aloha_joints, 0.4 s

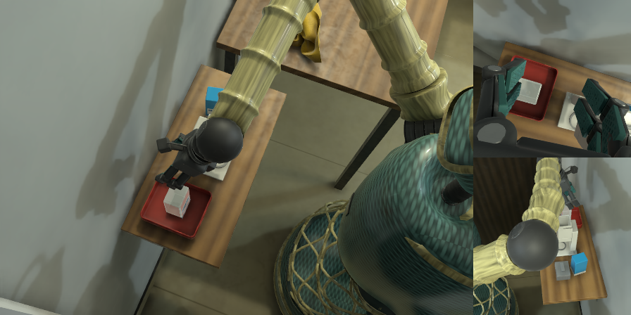R joints 134 18 73 113 101 72 90, 626 116 193, 45 2 -89, 3 -100 -1, 77. Torso joints 414. Camera 402 462 1193, 9 -38 -92, -93 -35 5
[2.337, 0.318, 1.278, 1.980, 1.763, 1.265, 1.569, 0.69, 0.414]

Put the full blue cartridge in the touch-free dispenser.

[2.374, 0.505, 1.280, 2.010, 1.799, 1.292, 1.359, 0.69, 0.414]
